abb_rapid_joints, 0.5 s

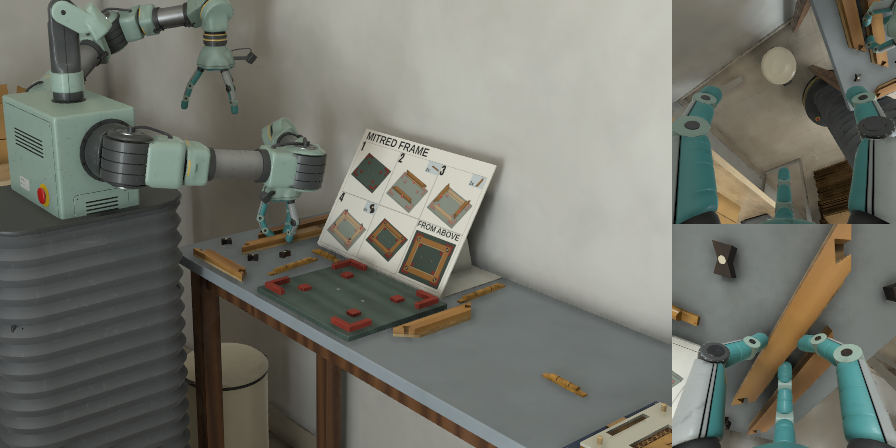R joints 81 17 -87 88 -135 110 126, 520 -41 22, 0 0 -100, 2 100 0, 37, tips 0 -29 147, 22 14 147, -20 13 148. L joints 120 38 -101 85 -111 125 -88, 521 244 291, 0 0 -100, 0 -100 0, 142, tips 0 82 147, 71 -41 147, -71 -41 147. Torso joints 317. Base. Camera -767 -1906 816, 58 75 -32, 79 -61 1
T_ROB_R: MoveAbsJ [80.7,16.9,-86.6,87.6,-134.6,109.5,126.2], vmax, fine, tool0;
T_ROB_R: g_MoveTo 36.7;
T_ROB_R: Set_thumb [0.0,-29.1,147.4];
T_ROB_R: Set_index [21.6,13.6,146.8];
T_ROB_R: Set_middle [-20.4,13.3,147.6];
T_ROB_L: MoveAbsJ [120.0,38.2,-100.6,84.5,-111.4,124.9,-87.6], vmax, fine, tool0;
T_ROB_L: g_MoveTo 142.1;
T_ROB_L: Set_thumb [0.0,82.0,146.6];
T_ROB_L: Set_index [71.1,-41.1,146.5];
T_ROB_L: Set_middle [-71.1,-41.0,146.5];
Set_torso [316.6];
Set_base [0.0,0.0,0.0];

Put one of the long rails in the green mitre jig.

T_ROB_R: g_MoveTo 17.7;
T_ROB_R: Set_thumb [0.0,-23.1,144.7];
T_ROB_R: Set_index [15.9,9.5,144.1];
T_ROB_R: Set_middle [-12.1,6.9,144.4];
